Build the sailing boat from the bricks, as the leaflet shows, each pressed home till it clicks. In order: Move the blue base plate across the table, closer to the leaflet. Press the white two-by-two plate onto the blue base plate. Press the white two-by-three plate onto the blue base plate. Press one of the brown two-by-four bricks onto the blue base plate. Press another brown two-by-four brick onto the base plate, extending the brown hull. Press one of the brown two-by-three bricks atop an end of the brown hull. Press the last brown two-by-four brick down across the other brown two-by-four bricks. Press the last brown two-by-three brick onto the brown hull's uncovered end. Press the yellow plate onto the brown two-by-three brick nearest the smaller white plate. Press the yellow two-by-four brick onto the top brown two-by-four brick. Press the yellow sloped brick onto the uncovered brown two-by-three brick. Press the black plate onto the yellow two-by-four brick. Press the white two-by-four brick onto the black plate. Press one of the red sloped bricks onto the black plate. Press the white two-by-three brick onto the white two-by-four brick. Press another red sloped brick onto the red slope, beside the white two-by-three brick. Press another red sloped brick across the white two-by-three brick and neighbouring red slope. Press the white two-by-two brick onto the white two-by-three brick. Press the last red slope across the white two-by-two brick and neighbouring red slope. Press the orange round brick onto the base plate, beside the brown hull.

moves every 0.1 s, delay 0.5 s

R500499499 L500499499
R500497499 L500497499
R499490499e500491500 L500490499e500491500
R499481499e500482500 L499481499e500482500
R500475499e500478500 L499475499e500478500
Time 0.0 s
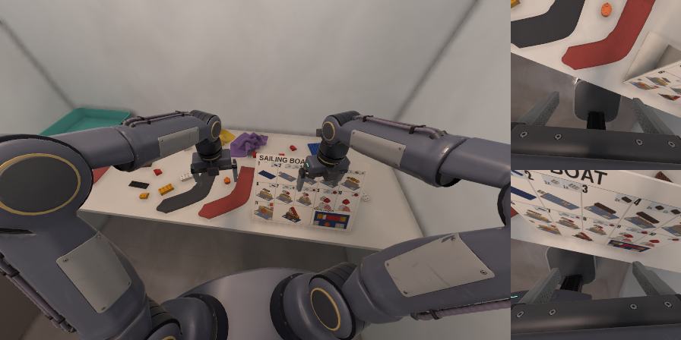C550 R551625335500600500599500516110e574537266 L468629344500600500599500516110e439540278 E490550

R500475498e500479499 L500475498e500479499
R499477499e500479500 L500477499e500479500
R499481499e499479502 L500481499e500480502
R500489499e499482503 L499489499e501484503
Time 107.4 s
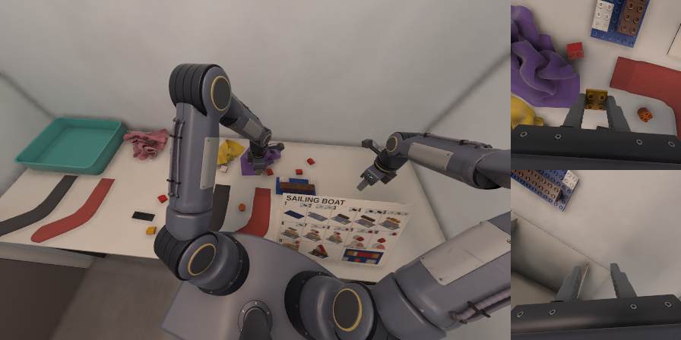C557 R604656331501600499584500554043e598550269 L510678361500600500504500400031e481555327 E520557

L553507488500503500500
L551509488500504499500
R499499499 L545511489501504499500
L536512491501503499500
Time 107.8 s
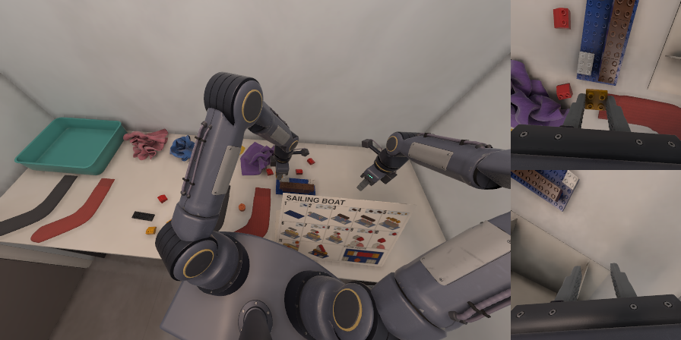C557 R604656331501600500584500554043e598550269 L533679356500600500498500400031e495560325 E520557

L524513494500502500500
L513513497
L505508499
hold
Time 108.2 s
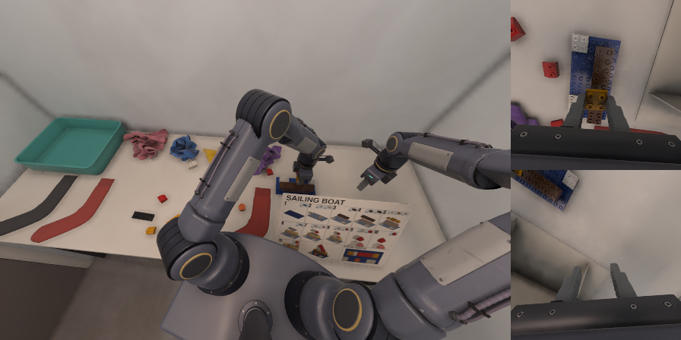C557 R604656331501600500584500554043e598550269 L555683351500600500493500400031e509569322 E520557

hold
hold
hold
hold
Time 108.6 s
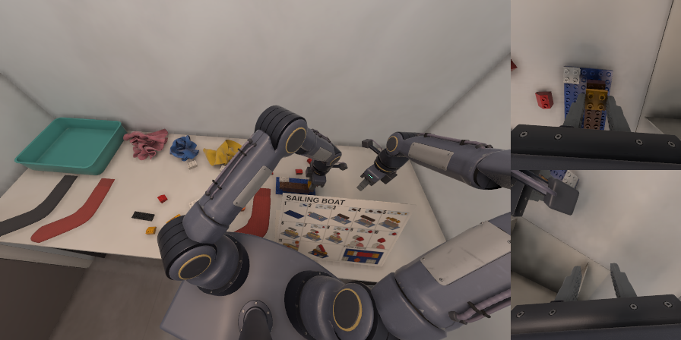C557 R604656331500600500584500554043e598550269 L565689348500600500490500400031e515576321 E520557

L497499500
hold
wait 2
L499503500
L499507500
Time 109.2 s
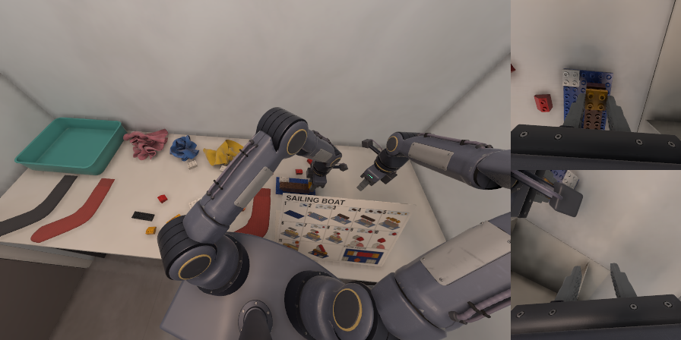C557 R604656331500600500584500554043e598550269 L565689348500600500490500400031e515576321 E520557

L499506500
L499503500
L498502499
L497504499
L497507499
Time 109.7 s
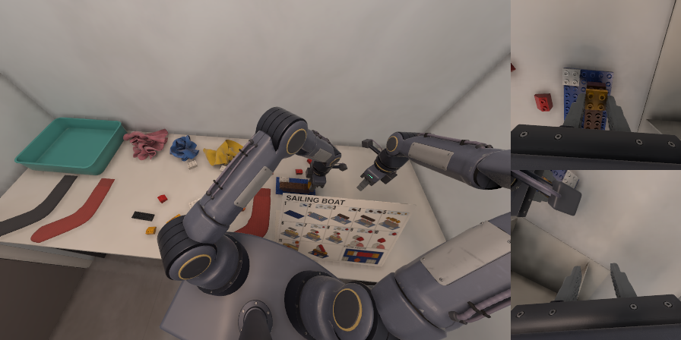C557 R604656331500600500584500554043e598550269 L565690349500600500490500400031e515577322 E520557

L497511498
L497510498
L497508499
L498504499
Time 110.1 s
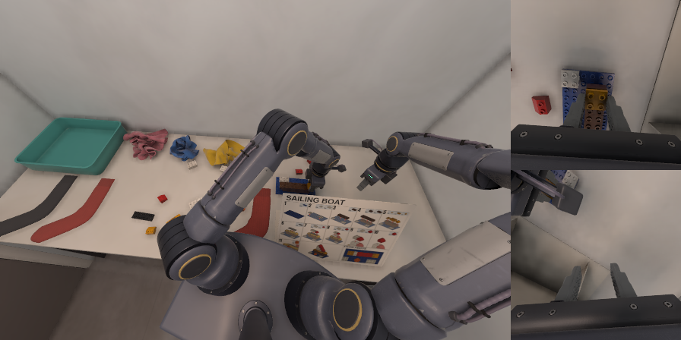C557 R604656331500600500584500554043e598550269 L565691349500600500490500400031e515577322 E520557

L498501499
L498500499
hold
hold
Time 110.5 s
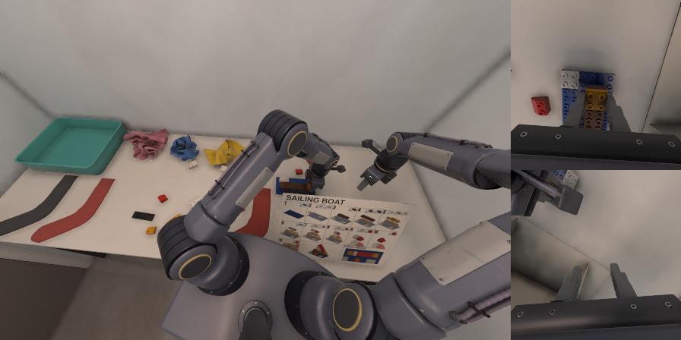C557 R604656331501600500584500554043e598550269 L565692349500600501490501400031e516578323 E520557

hold
R499499499500500500497 L499500499500500500513
R499499499500500500497
hold
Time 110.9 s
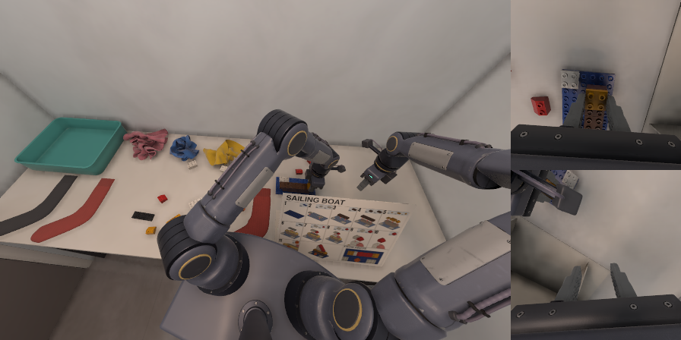C557 R604656331500600500584500554043e598550269 L565692349500600500490500400031e515578322 E520557

hold
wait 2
R495503501 L499495500
R489509503 L499489500
R488514503500499500500 L494482501
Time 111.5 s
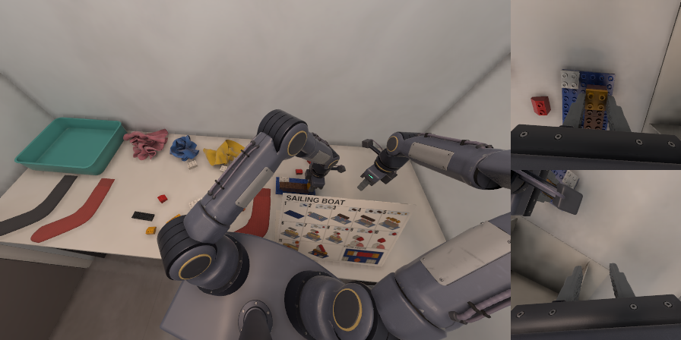C557 R604656331500600499584500554040e598550269 L565692349500600500490500400043e516578322 E520557

R491516502 L485474503500499500500
R495511501 L474470503500497500500
R497505499 L463469502500495500500
L455470500500494500500
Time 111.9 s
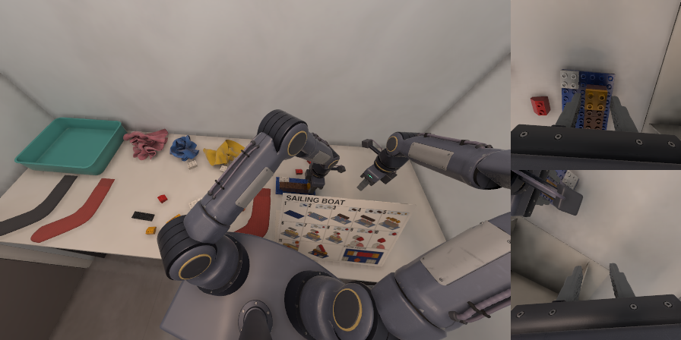C557 R603657332500600499584500554040e598551270 L565691349500600500490500400044e515577322 E520557

L453473497499493500500
L452475494499493501500
R499499500 L452477492500494501500e469472488
L452478490500494500500e468473485
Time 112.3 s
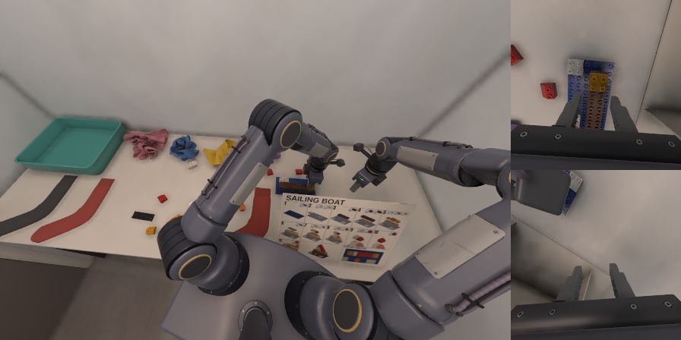C557 R600663333500600499583500555040e598553273 L557680350500600500493500400044e506565321 E520557

L452479487500494500500
L452481486500494501500
L452481484500494501500
L452483482500494500500
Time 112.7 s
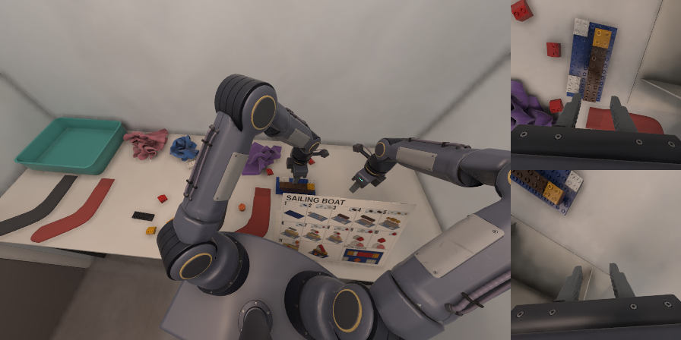C557 R600663332500600499583500555040e598553273 L537669349500600500503500400044e491551317 E520557

L452484480499494500500
L454486478499494501500
L454488476500494501500
L458493474500494500500
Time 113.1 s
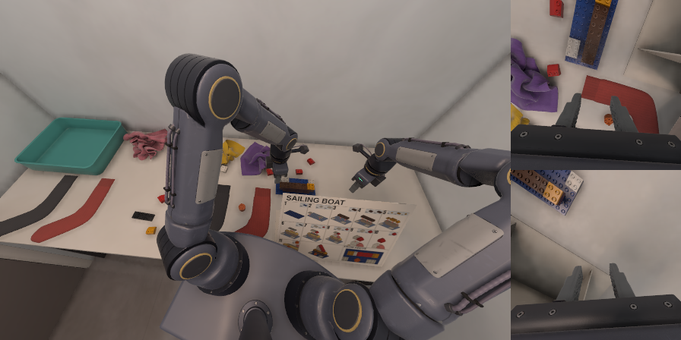C557 R600663333500600499583500555040e598553274 L517660344500600500512500401044e475541309 E520557

L464499474500495500500
L474505479500496501500
L485510485
L494510492500499501500
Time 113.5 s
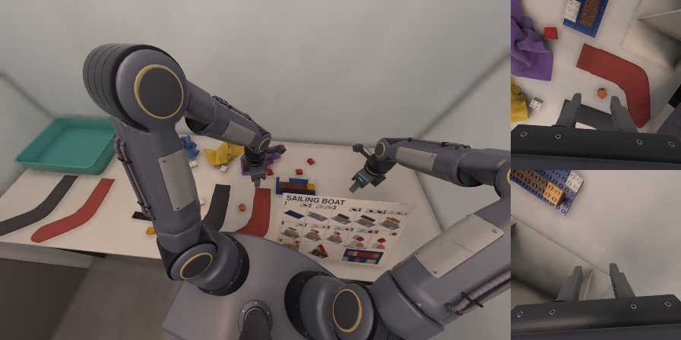C557 R600663333500600499583500555040e598553274 L496654335500600500521500402044e457534298 E520557

L498505496
hold
hold
hold
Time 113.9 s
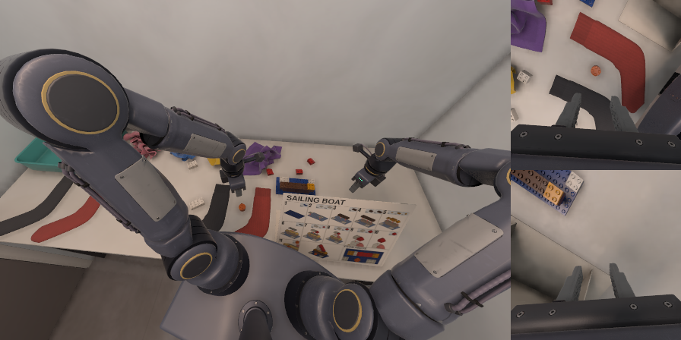C557 R600663333500600499583500555040e599553274 L482654325500600500528500404044e448533292 E520557

hold
L501500499
hold
hold
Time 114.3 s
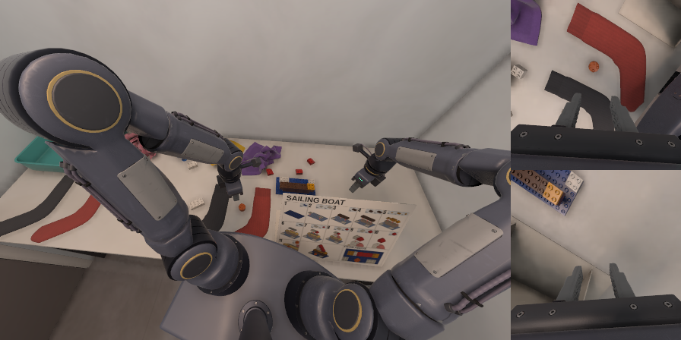C557 R600663333500600499583500555040e598553274 L481656324500600500529500404044e449533292 E520557

hold
B499502504
B496507514
B492514529
B489521545
B485527557
